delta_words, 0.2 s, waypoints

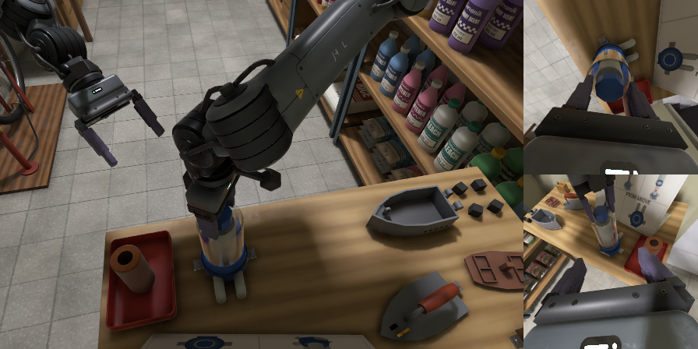R -220 451 410, 61 58 -53, -66 0 -75, 94. L -58 506 291, 0 100 0, -34 0 -94, 61. Base. Camera 710, 3 79 61, 100 -4 0

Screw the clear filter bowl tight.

R right 0 L left 1 ccw 27 B500500500
